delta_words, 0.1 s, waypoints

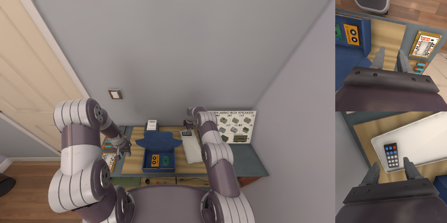R 171 788 579, -2 100 2, 1 2 -100, 66. L -265 691 320, 0 100 -2, -100 0 1, 36. Base. Camera 862, 0 70 72, 100 0 0

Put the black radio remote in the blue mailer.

R right 1 down 10 near 1 cw 1 close 3 L away 1 B500500500
